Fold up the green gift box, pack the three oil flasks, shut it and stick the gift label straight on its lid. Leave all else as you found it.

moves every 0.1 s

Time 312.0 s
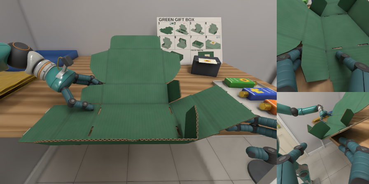C530 R552552291405516527531528591085t500448645i512550646m488551646e626518207 L466556333582557495486512402070t500544644i512457645m488457645e399507265 E500530

hold
hold
R487495500518507497500 L503505499513509497500
R473489499536512493500e482524467 L506501498522519493500
R463483498544507490500e478527476 L507501496524523493500
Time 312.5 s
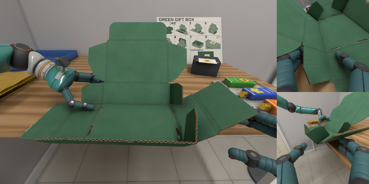C530 R544549291410511541541494591085t500448645i512551646m488551646e622523200 L468554333585552491471531409067t500541644i512457645m488457645e401508266 E500530

R460480501543498488500e479523496 L507501496522522496500
R465484505529493491500 L506502497519519499500
R473490510513491496500 L506502497517517500500t500504501i500500501
R483495515501493498500 L505503497514513501500
R490496520495497497500 L504504497511509501500t500505501
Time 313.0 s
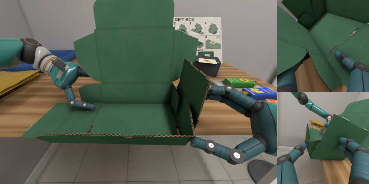C530 R529542295406508534528459587086t500448645i512551646m488551646e615530207 L470552330582554480448554434067t500540644i512456646m488457645e406507270 E500530

R493497519495499494500 L502505499507505501500t500506501
R494498514496499490500t500501500 L501506500i500502500
R492498508497497483500t500502500 Lt500507501
R490498504497495477500 Lt500508501
R490499502497496473500i500500501 Lt500509500
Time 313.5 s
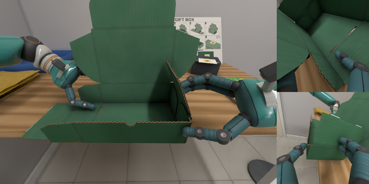C530 R525541300411537528511458590086t500448645i512551646m488551646e624515225 L470552330581556480446556437066t500540644i512456646m488457645e406507270 E500530

R490499501497499471500
R486501499496499470500t500502501i500499501e496459549 Lt500509500
R483503501493499466500m500497501e478480554 Lt500509500i500502499
R483506503491501464500i500498500e463490561 Lt500510501
R485508504489504465500t500503500m500494501
